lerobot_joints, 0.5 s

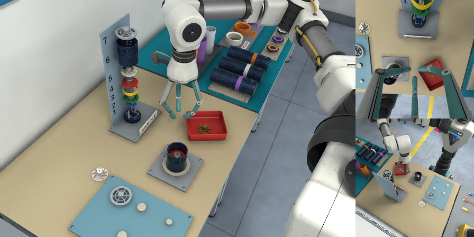R joints 105 50 -89 109 -84 95 -13, 483 -159 131, 0 0 -100, -29 -96 1, 24, tips 0 -19 199, 16 9 200, -16 9 199. Torso joints 247. Camera 121 382 785, 39 -57 -72, -79 -61 6
{"j1.pos": 105.0, "j2.pos": 49.7, "j3.pos": -88.8, "j4.pos": 108.9, "j5.pos": -83.5, "j6.pos": 95.4, "j7.pos": -13.4, "grip.pos": 14, "thumb_x.pos": 0.0, "thumb_y.pos": -18.5, "thumb_z.pos": 199.2, "index_x.pos": 16.0, "index_y.pos": 8.9, "index_z.pos": 199.9, "middle_x.pos": -16.1, "middle_y.pos": 9.4, "middle_z.pos": 199.4, "t1.pos": 247.4}

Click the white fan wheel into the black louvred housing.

{"j1.pos": 104.0, "j2.pos": 28.2, "j3.pos": -88.5, "j4.pos": 92.5, "j5.pos": -84.1, "j6.pos": 94.6, "j7.pos": -11.2, "grip.pos": 14, "thumb_x.pos": 0.0, "thumb_y.pos": -18.1, "thumb_z.pos": 199.2, "index_x.pos": 16.0, "index_y.pos": 9.1, "index_z.pos": 199.8, "middle_x.pos": -16.4, "middle_y.pos": 9.5, "middle_z.pos": 199.3, "t1.pos": 247.6}
